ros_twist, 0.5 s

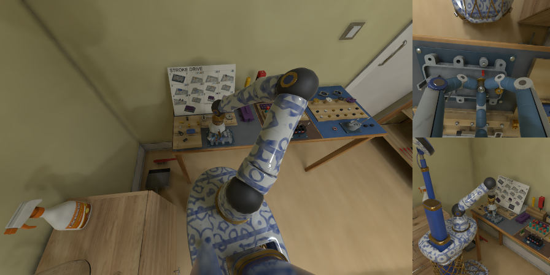R 442 -40 11, 0 0 -100, 56 83 0, 14, tips 0 -15 133, 13 7 133, -13 8 133. Base. Head -14 57. Camera 8 134 728, 52 -13 -84, -25 -97 0

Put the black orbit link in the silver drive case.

twist: {linear: {x: 0.002, y: 0.047, z: 0.049}, angular: {x: -0.01, y: 0.00, z: -0.34}}
gripper: {position: 0.032}
thumb: {thumb_x: 0.000, thumb_y: -0.015, thumb_z: 0.000}
index: {index_x: 0.013, index_y: 0.007, index_z: -0.002}
middle: {middle_x: -0.013, middle_y: 0.007, middle_z: -0.002}
cmd_vel: {linear: {x: 0.000, y: 0.000}, angular: {z: 0.000}}
head: {pan: 0.00, tilt: 0.00}
